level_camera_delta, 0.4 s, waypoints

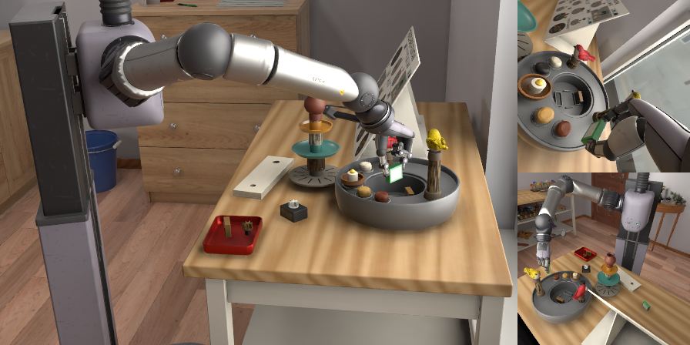R 241 537 1273, 5 100 -3, 80 -2 60, 19, tips 12 17 105, 12 61 105, 5 38 53, -9 36 47. Base. Camera 672, -2 39 92, 100 5 0

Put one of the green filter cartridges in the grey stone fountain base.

R497515551500443498485t501514497i502486497m500500500r500500500 B500500500
